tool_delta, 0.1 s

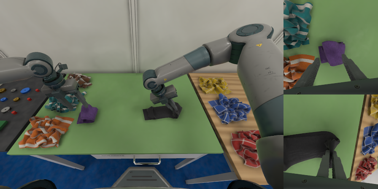R 190 511 347, 58 82 -3, 81 -58 -5, 9. L -340 466 330, 8 100 1, 99 -8 14, 70. Base. Head 0 48. Camera 1371, 0 75 67, 100 0 0

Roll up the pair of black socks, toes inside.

R501487502493507491496 L500500500500500500500 B500500500
